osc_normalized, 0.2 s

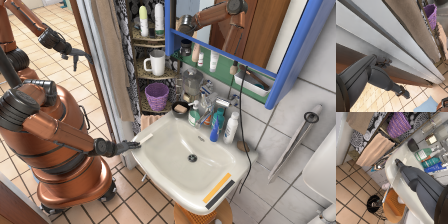R 176 -493 809, 2 0 -100, 100 0 2, 25, tips 46 87 63, 22 119 84, 5 130 84, -15 122 81. L 296 -24 1031, 0 0 -100, -100 0 0, 81, tips 13 10 103, 18 -89 104, 3 -89 105, -11 -90 102. Camera -77 -1059 1680, 49 51 -71, 71 -70 0

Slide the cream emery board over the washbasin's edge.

[-0.114, -0.217, 0.000, 0.000, 0.000, 0.000, 0.44, 0.000, 0.000, 0.000, 0.000, 0.000, 0.000, 0.001, 0.002, -0.007, 0.000, 0.000, 0.000, 0.000, 0.000, 0.000, 0.000, 0.000, 0.000, -1.00, 0.000, 0.000, 0.000, 0.000, 0.000, 0.000, 0.000, 0.000, 0.000, 0.000, 0.000, 0.000]
